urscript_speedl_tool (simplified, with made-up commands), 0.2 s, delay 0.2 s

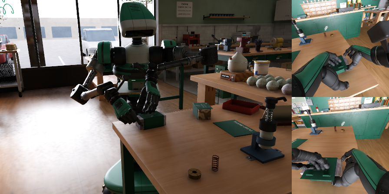R -37 385 966, 64 76 13, 20 0 -98, 42, tips 16 4 125, 16 77 125, 6 45 63, -11 43 56, -22 42 51. L -26 342 1036, -45 87 -22, -41 2 91, 70, tips 15 -4 124, 21 -89 125, 4 -90 126, -12 -90 121, -27 -90 109. Base. Camera 1269, -1 27 96, 100 2 0

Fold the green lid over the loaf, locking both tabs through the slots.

right: speedl(in_tool([0.002, -0.001, 0.003, 0.00, 0.00, 0.00]), a=5)
right: rq_move(181)
right: set_thumb([-0.006, -0.088, 0.001])
right: set_index([-0.005, 0.072, 0.011])
right: set_middle([0.000, 0.000, 0.000])
right: set_ring([0.000, 0.000, 0.000])
right: set_little([0.000, 0.000, 0.000])
left: speedl(in_tool([0.011, -0.002, -0.019, 0.00, 0.00, 0.00]), a=5)
left: rq_move(67)
left: set_thumb([0.000, 0.000, 0.000])
left: set_index([0.000, 0.000, 0.000])
left: set_middle([0.000, 0.000, 0.000])
left: set_ring([-0.001, 0.006, -0.004])
left: set_little([0.000, 0.000, 0.000])
set_base([0.000, 0.000, 0.00])
